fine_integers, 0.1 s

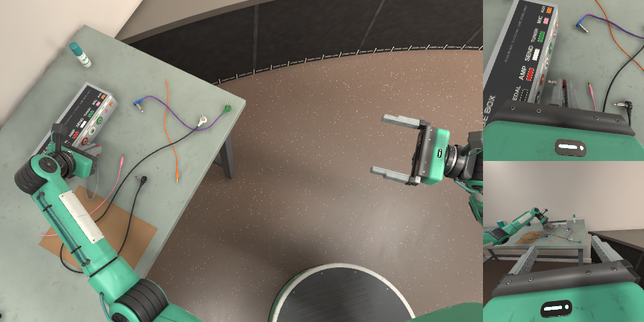R 509 -67 246, 56 82 -7, 83 -56 5, 110. L 780 591 43, 49 -37 -79, -66 -75 -6, 6. Camera 340 288 959, 30 -8 -95, -29 -96 -1
50942,-6705,24610,-16938,-9450,-16136,11000,77964,59139,4327,26265,-10220,9236,619

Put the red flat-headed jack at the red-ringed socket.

50940,-6708,24611,-16927,-9447,-16151,11000,78203,59454,4343,26264,-10316,9338,687
